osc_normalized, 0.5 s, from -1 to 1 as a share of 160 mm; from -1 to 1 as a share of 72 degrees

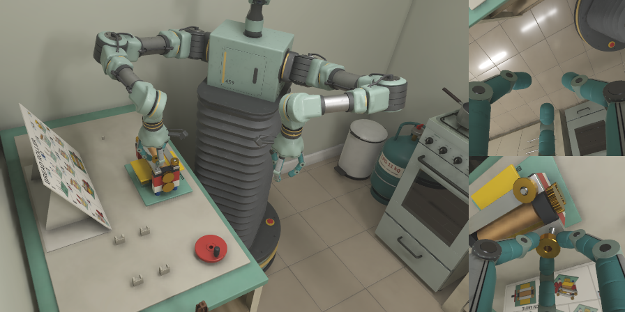R 495 -144 1003, -16 -5 -99, 97 -18 -15, 21, tips 0 -17 146, 17 11 146, -16 9 146. L 429 255 1041, 0 0 -100, -62 -78 0, 40, tips 0 28 146, 24 -14 146, -25 -14 146. Base. Camera 1376 354 1847, -75 -20 -63, -33 94 9

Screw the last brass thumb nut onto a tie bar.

[0.003, -0.001, -0.072, 0.005, -0.005, 0.000, 0.91, 0.006, 0.000, 0.000, 0.000, 0.000, 0.000, 0.000, 0.000, 0.000, 0.000, 0.000, 0.000, 0.000, 0.000, 0.000, 0.43, 0.000, 0.000, 0.000, 0.000, 0.000, 0.000, 0.000, 0.000, 0.000, 0.000, 0.000, 0.000]
